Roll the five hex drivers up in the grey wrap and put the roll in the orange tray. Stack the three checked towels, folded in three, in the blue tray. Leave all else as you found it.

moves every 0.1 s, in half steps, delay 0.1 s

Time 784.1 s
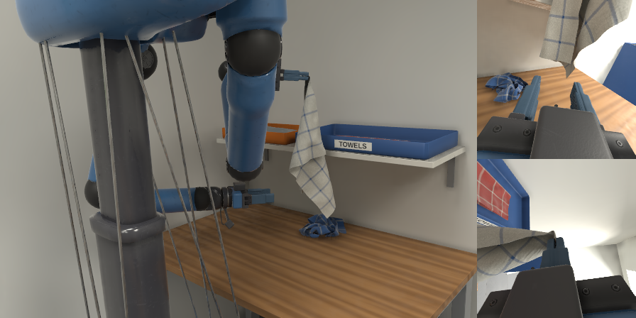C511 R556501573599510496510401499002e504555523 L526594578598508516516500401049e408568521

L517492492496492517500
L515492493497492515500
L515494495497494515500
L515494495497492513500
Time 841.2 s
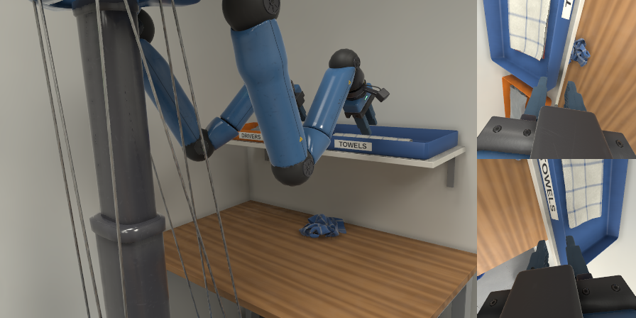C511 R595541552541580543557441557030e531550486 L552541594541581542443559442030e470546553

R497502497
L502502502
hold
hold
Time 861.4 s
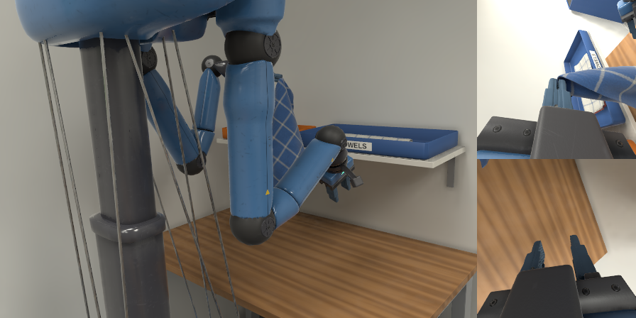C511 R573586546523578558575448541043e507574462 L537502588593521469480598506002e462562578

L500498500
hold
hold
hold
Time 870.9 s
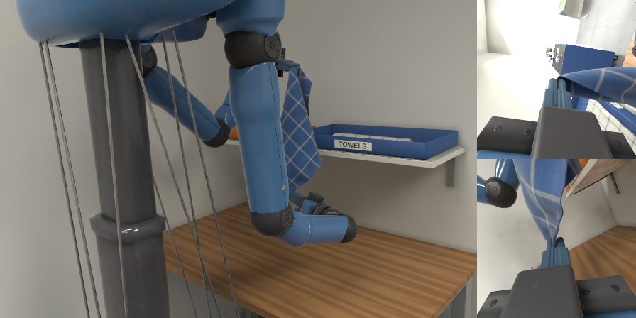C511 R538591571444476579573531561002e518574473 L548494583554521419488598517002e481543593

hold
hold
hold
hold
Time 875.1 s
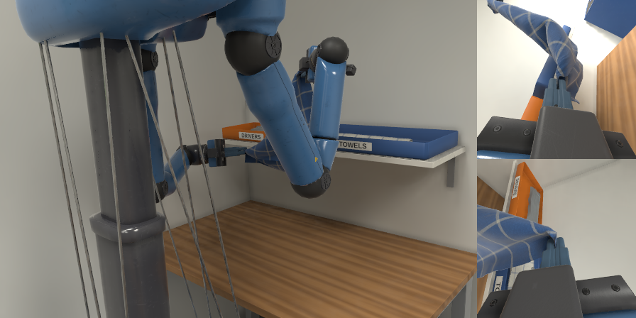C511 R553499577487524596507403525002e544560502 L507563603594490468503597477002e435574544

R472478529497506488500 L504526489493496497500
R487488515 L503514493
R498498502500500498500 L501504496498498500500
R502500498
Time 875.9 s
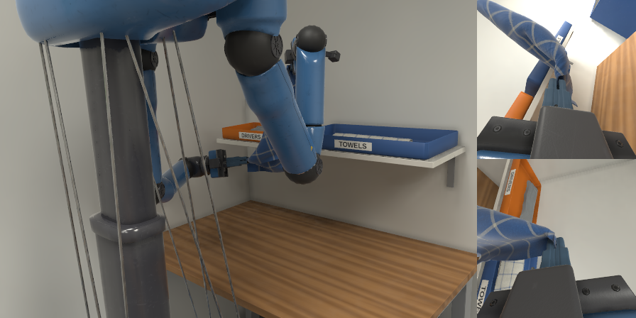C511 R547494584494527596499404527002e541556513 L508569600595487472505596471002e434574539

L500498500
hold
hold
hold
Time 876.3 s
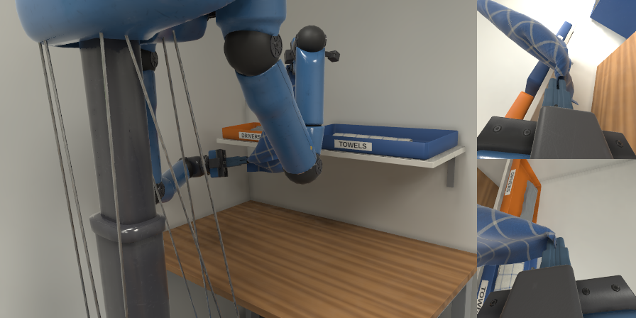C511 R547494584494527596499404527002e541556513 L508569600595486472505596471002e434574539

hold
L500500500500500500528
hold
hold
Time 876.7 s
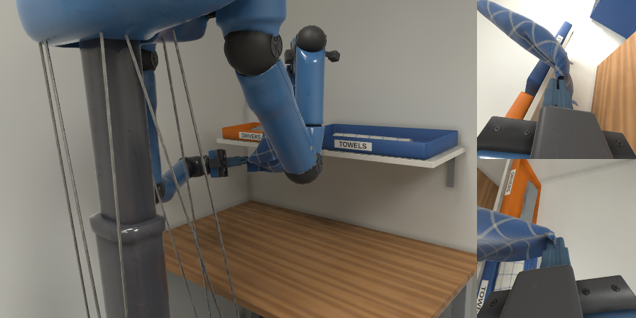C511 R547494584494527596499404527002e541556513 L508569600595487472505596471002e434574539

hold
hold
hold
hold
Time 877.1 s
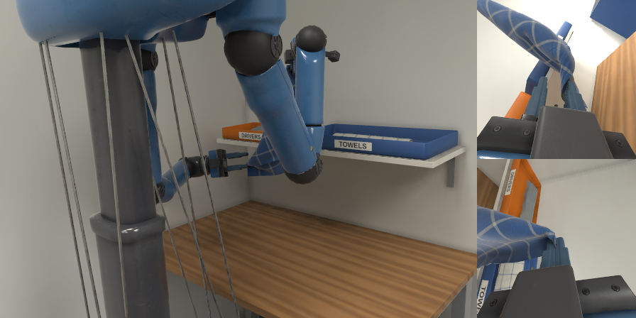C511 R547494584494527596499404527002e541556513 L508569600595487472505596471030e434574539

L494502501496500501500
L488506503488502501500
L484512501480502502500
L480516502475500506500
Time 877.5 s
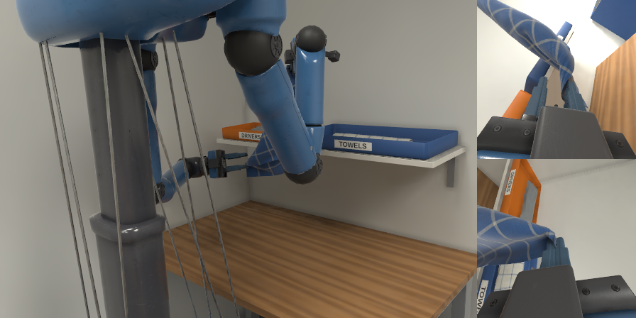C511 R547494584494527596499404527002e541556513 L506570601595485472504594465030e434574539

L478516503471502506500
L480516502469502507500
L484518501469502507500
L485518499471502506500
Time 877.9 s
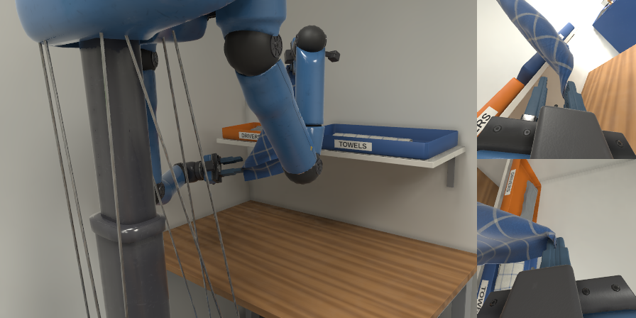C511 R547494584494527596499404527002e541556513 L502573601596485475500585447030e434574538

L487516497471502506500
L489516496471502506500
L491516498470504504500
L491516498468504505500
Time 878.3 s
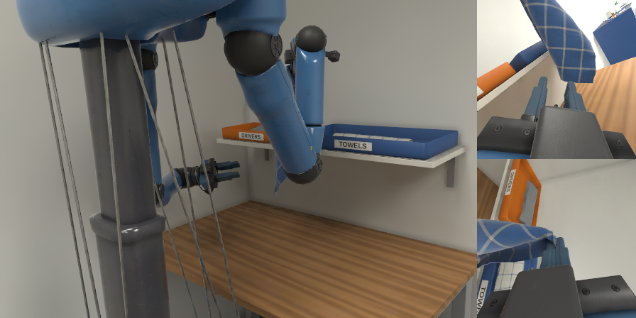C511 R547494584494527596499404527002e541556513 L499577601596484477495570429030e434574536

L491516498471502506500
L491516498471502506500
L491516498470504504500
L491514498470504504500
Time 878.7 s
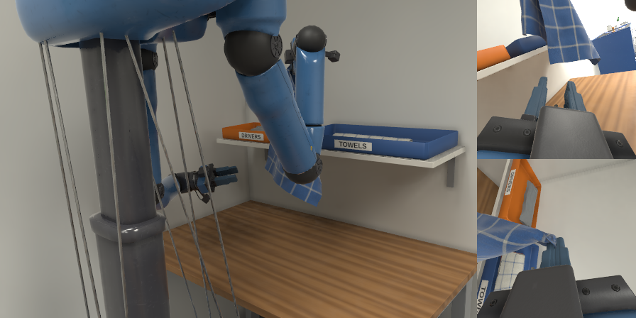C511 R547494584494527596499404527002e541556513 L497581601596483479490551415030e434574535

L493514497471502506500
L495516497469502507500
L496516499469502507500
L496514499471504506500
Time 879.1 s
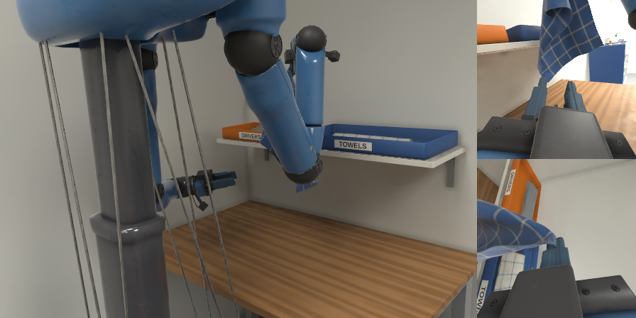C511 R547494584494527596499404527002e541556513 L496584600597483481486529405030e434574535

L498512498476502503500
L498510498482502504500
L498506498488502503500
hold
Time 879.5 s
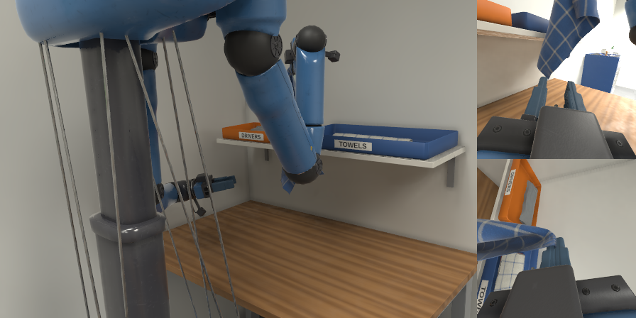C511 R547494584494527596499404527002e541556513 L495587600597483482483509402030e434574534

hold
hold
hold
hold
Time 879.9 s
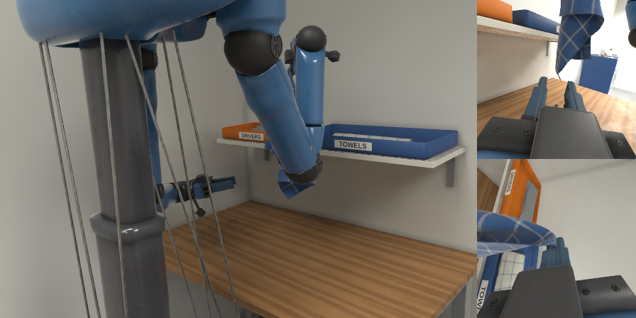C511 R547494584494527596499404527002e541556513 L495587600597483482483508402030e434574534

hold
hold
hold
hold
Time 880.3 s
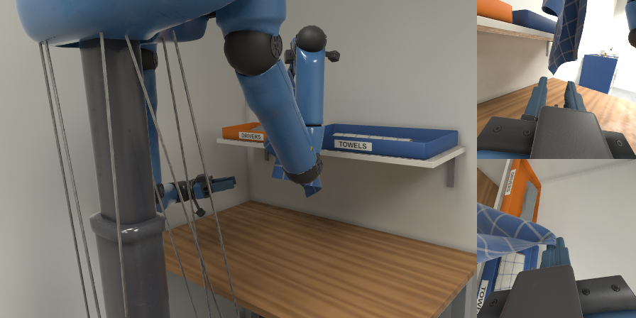C511 R547494584494527596499404527002e541556513 L495587600597483482483508402030e434574534

hold
hold
hold
hold
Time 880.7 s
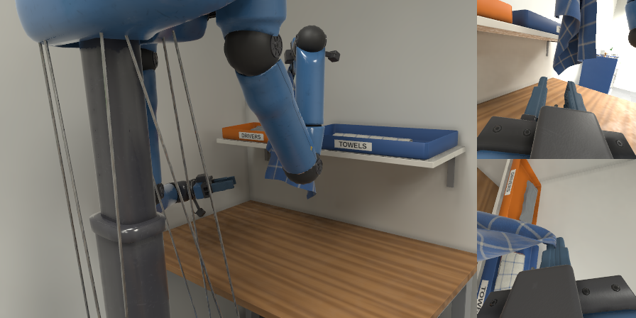C511 R547494584494527596499404527002e541556513 L495587600597483482483509402030e434574534

hold
hold
hold
hold
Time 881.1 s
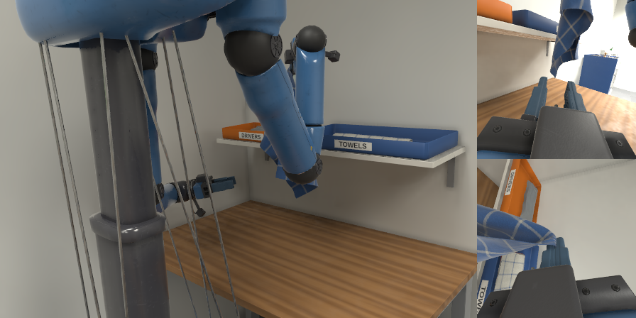C511 R547494584494527596499404527002e541556513 L495587600597483482483509402030e434574534

hold
hold
hold
hold
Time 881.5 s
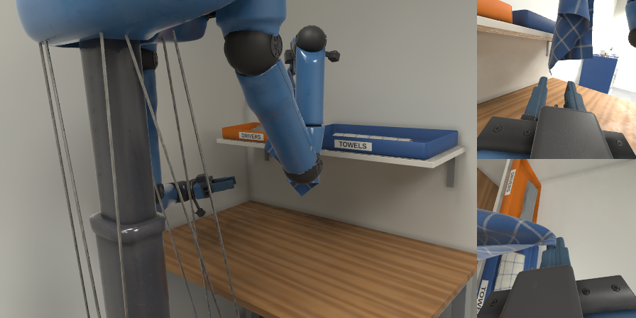C511 R547494584494527596499404527002e541556513 L495587600597483482483509402030e434574534

hold
hold
hold
hold
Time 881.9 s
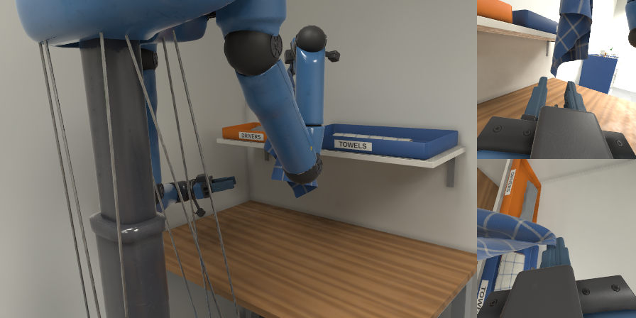C511 R547494584494527596499404527002e541556513 L495587600597483482483509402030e434574534

hold
hold
hold
hold
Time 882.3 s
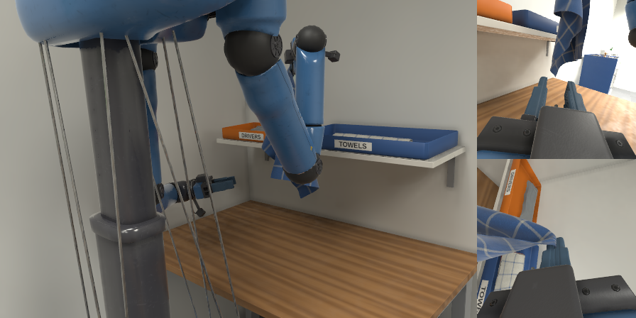C511 R547494584494527596499404527002e541556513 L495587600597483482483509402030e434574534

hold
hold
hold
hold
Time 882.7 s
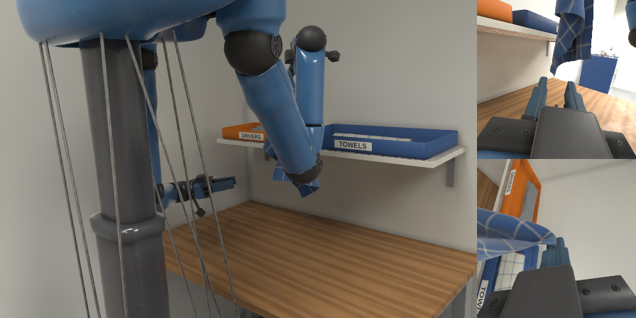C511 R547494584494527596499404527002e541556513 L495587600597483482483509402030e434574534

hold
hold
hold
hold
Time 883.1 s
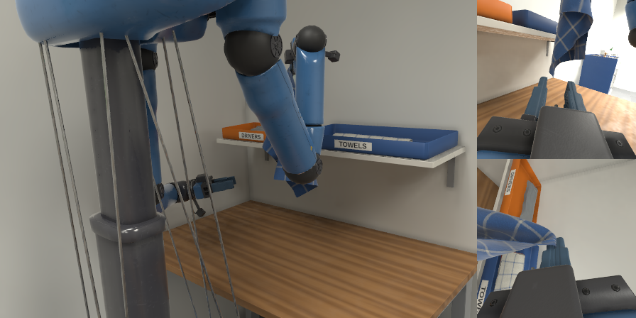C511 R547494584494527596499404527002e541556513 L495587600597483482483509402030e434574534

hold
hold
hold
hold
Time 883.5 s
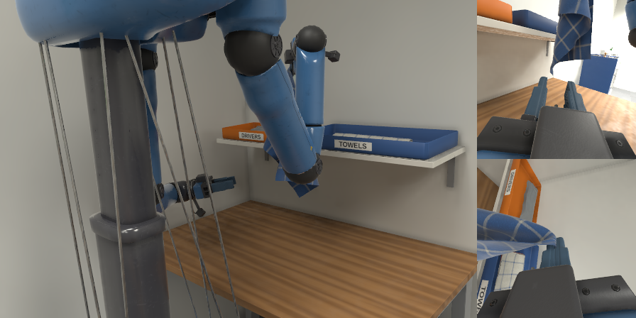C511 R547494584494527596499404527002e541556513 L495587600597483482483509402030e434574534

hold
hold
hold
hold
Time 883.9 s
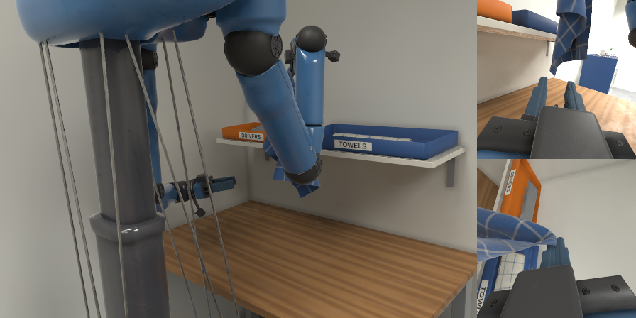C511 R547494584494527596499404527002e541556513 L495587600597483482483509402030e434574534

hold
hold
hold
hold
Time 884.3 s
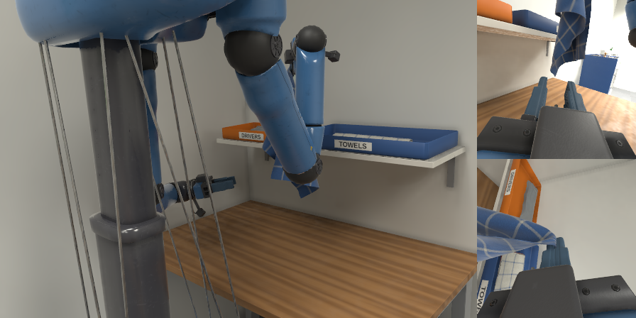C511 R547494584494527596499404527002e541556513 L495587600597483482483509402030e434574534

hold
hold
hold
hold
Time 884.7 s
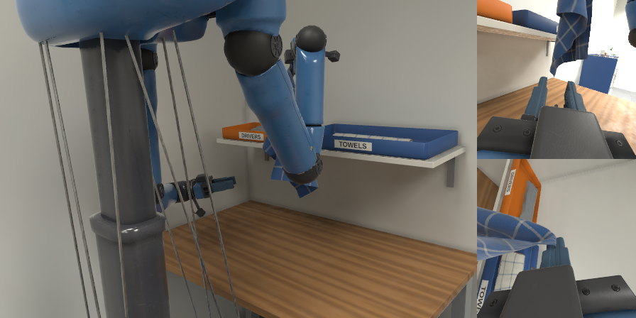C511 R547494584494527596499404527002e541556513 L495587600597483482483509402030e434574534

hold
hold
hold
hold
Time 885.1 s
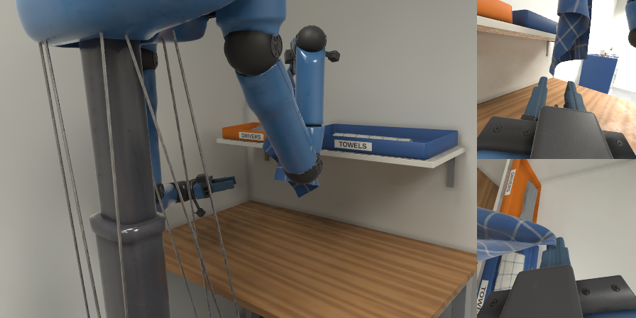C511 R547494584494527596499404527002e541556513 L495587600597483482483509402030e434574534

hold
hold
hold
hold
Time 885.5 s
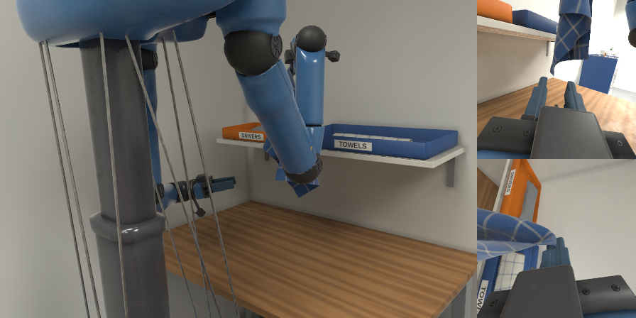C511 R547494584494527596499404527002e541556513 L495587600597483482483509402030e434574534

hold
hold
hold
hold
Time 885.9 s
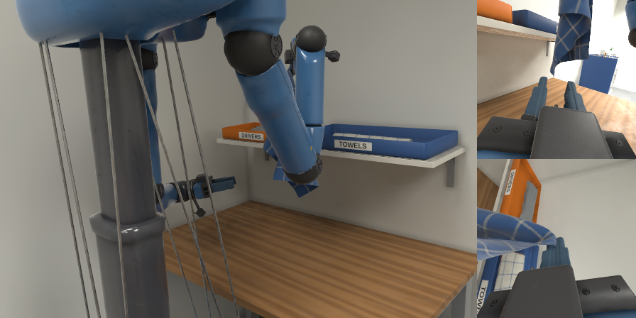C511 R547494584494527596499404527002e541556513 L495587600597483482483509402030e434574534

hold
hold
hold
hold
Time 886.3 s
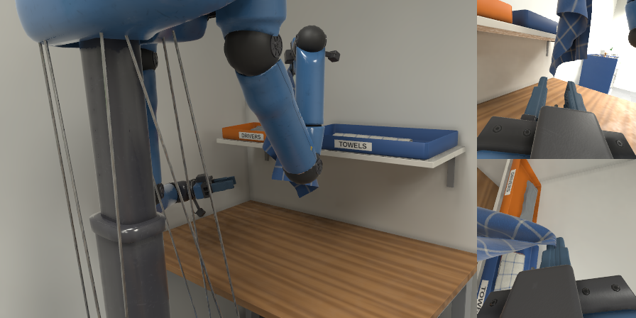C511 R547494584494527596499404527002e541556513 L495587600597483482483509402030e434574534

hold
hold
hold
hold
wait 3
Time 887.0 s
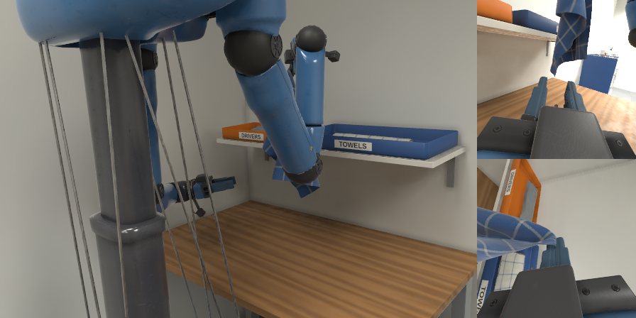C511 R547494584494527596499404527002e541556513 L495587600597483482483509402030e434574534

hold
hold
hold
hold
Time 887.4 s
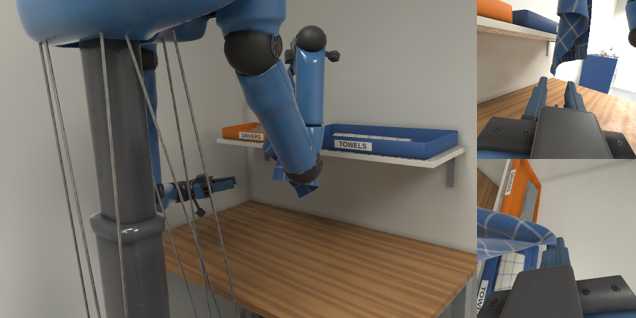C511 R547494584494527596499404527002e541556513 L495587600597483482483509402030e434574534

hold
hold
hold
hold
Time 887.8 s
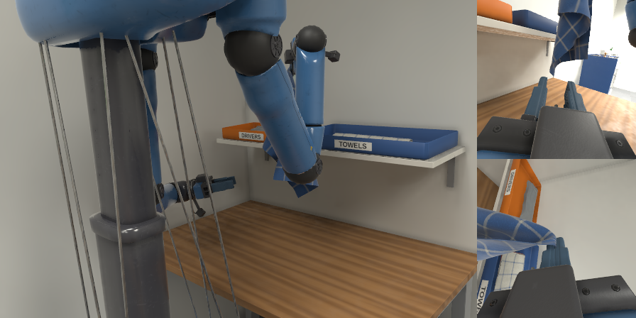C511 R547494584494527596499404527002e541556513 L495587600597483482483509402030e434574534

hold
hold
L510496490
L522494477498502498500
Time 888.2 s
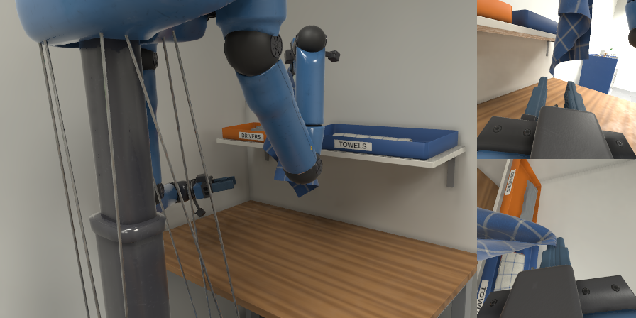C511 R547494584494527596499404527002e541556513 L495587600597483482483509402030e434574534

L529492465495504495500
L536492457495504495500
L537492453495504495500
L537490455494504493500
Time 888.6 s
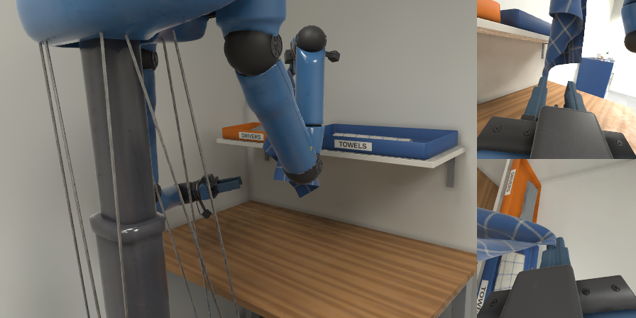C511 R547494584494527596499404527002e541556513 L501586593596480480481506402030e432573529

L537490455495504495500
L537490455495506495500
L539490455495506495500
L537492455495504495503
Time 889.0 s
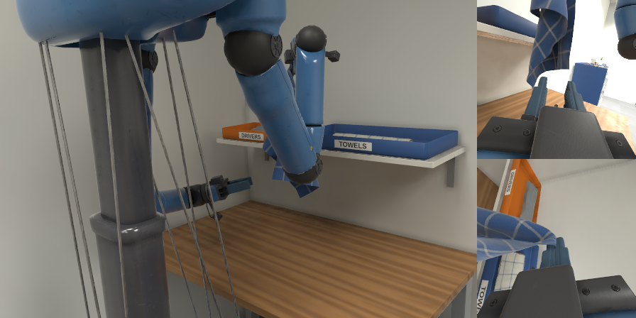C511 R547494584494527596499404527002e541556513 L511584581594474477477502403030e427572525

L529494463495502495500
L519494475497502497500
L510496488
hold
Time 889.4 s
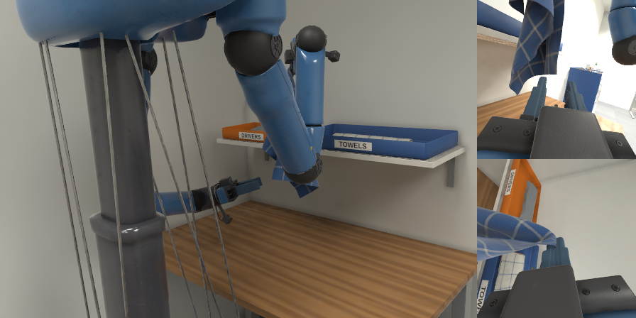C511 R547494584494527596499404527002e541556513 L517582574593471476475500403033e424572524

hold
L500500500
hold
hold
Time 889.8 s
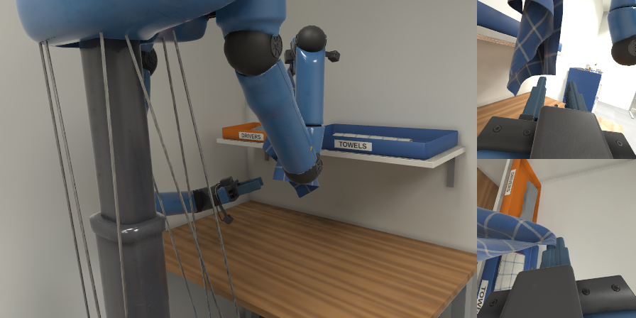C511 R547494584494527596499404527002e541556513 L517582574593471476475500403033e423571524

hold
hold
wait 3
L508498498
L518494496
